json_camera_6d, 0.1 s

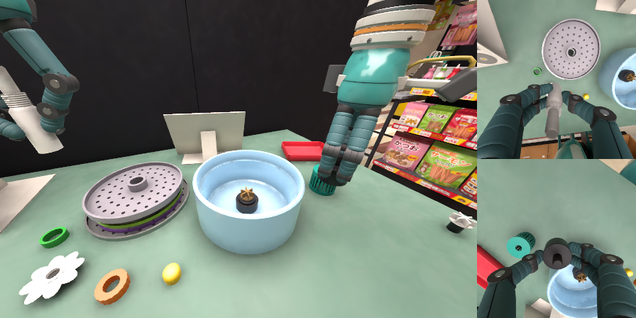R 154 7 247, 0 86 51, -59 41 -69, 35, tips 0 -26 145, 12 25 146, -12 26 146. L -234 -43 183, 0 86 51, 98 -10 17, 11, tips 0 14 144, 12 -13 146, -12 -14 146. Base. Head -11 30. Camera 249, 0 -87 -50
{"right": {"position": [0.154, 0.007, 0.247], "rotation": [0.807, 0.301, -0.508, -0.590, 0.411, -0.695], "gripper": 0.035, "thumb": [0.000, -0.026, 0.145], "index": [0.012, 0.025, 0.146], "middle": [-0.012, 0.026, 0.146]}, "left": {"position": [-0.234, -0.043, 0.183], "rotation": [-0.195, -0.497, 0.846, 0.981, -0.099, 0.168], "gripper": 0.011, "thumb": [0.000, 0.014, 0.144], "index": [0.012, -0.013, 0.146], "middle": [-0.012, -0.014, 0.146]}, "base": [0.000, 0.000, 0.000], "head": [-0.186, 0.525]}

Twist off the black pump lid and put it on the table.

{"right": {"position": [0.184, 0.036, 0.259], "rotation": [0.482, 0.443, -0.756, -0.876, 0.247, -0.414], "gripper": 0.020, "thumb": [0.000, -0.005, 0.137], "index": [0.012, 0.009, 0.141], "middle": [-0.012, 0.011, 0.142]}, "left": {"position": [-0.234, -0.042, 0.183], "rotation": [-0.195, -0.496, 0.846, 0.981, -0.099, 0.168], "gripper": 0.000, "thumb": [0.000, -0.009, 0.132], "index": [0.012, 0.005, 0.138], "middle": [-0.012, 0.006, 0.137]}, "base": [0.000, 0.000, 0.000], "head": [-0.184, 0.524]}
